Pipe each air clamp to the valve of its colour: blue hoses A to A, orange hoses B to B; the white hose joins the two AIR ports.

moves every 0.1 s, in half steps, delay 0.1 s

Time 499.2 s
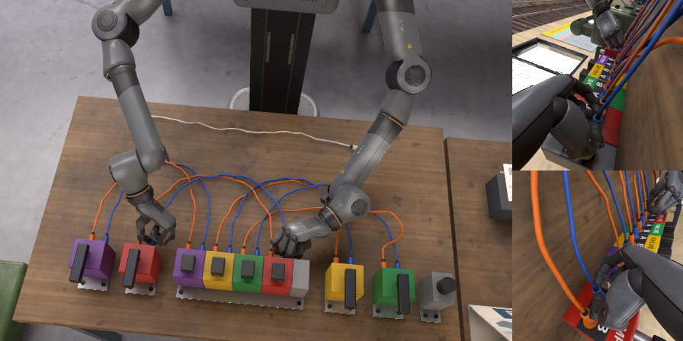C564 R441797337470569434595525483001t516533607i525556609m506545564r486543556e420732453 L525797329462565435584555506000t514466607i525443609m506455563r486457557e602747432

R505504471 L497500475
R507502485 L499498484
R508502496 L501496493
L499496494
R508502496
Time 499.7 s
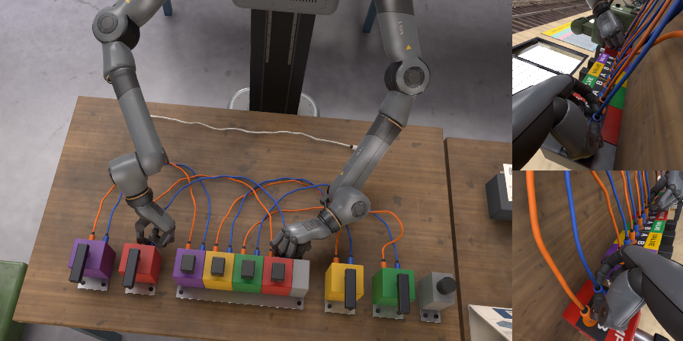C564 R441798336470569434595525482000t515533607i525555609m506545564r486543556e421732453 L525797328462565434583555506000t514465606i525443609m506455563r486457556e602747432

hold
hold
R507500498500502500500 L501498496500500500500
R507500501500504500500e494494501 L498498499500498500500
R508500503 L500498503500498500500
R508498506 L501498506
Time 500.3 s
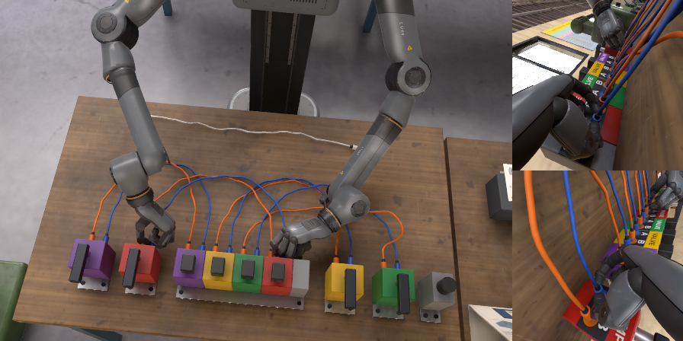C564 R441798336468569435595525480000t515534607i525555609m506545564r486543556e420732453 L525798328463566434583555508000t513464607i525443609m506455563r486457556e603748433

hold
hold
Rt507524485i498477482 Lt508477486i498524482
Rt502509496i499491495 Lt503492496i499509495
Rt500499500i500501500 Lt500501500i500499500
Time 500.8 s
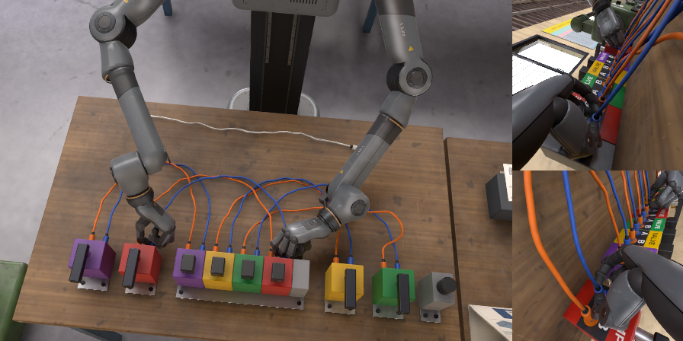C564 R441798336468569435595525480000t514534607i525555609m506545564r486543556e419731454 L526798329463566434583555508000t512463607i525443609m506455563r486457556e604748433

Li500498500
Rt500499500i500502500 Lt500501500i500498500
Rt500499499i500502499 Lt501502499i500498499
Rt502495499i501507499m500500502r500499502 Lt502505499i501495499m500500502r500501502
Rt503490500i501512499m500499505r500499505 Lt504512501i501490499m500501505r500501505
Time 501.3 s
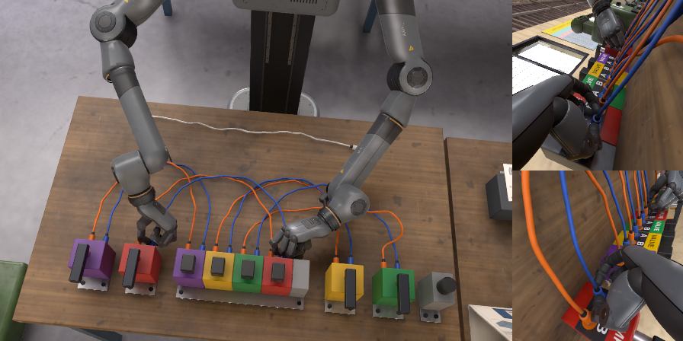C564 R442797336468569435595525481004t513531608i525557609m506545564r486543556e419731454 L525797329463565434583555508002t511467607i525441610m506455563r486457556e604748433

Rt504491501i501509500m500500506r500498507 Lt505510502m500500506r500501505
Rt502497500m500500506r500498506 Lt503505501m500500506r500501505
Rt501501500m500500506r500499505 Lt502500500i500499500m500500506r500501505
Rt501503500r500500504 Lm500501505r500501505
R500496503m500500503 L502496501
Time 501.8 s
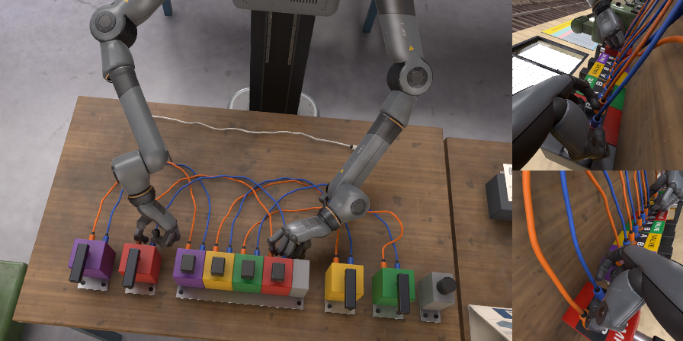C564 R442797337468569435595525481017t517522607i526568609m506544571r487540563e419731454 L525797329463565434583555508017t516477608i526431609m506455570r487459562e604748433

R504488508t500501500 L506490505
R506480522m500500501 L513482515m500500501
R505470552498504499500 L528472539500498500500
R499464583497512498500 L543466562501494498500
R492468598494526495500 L549468576504480495500
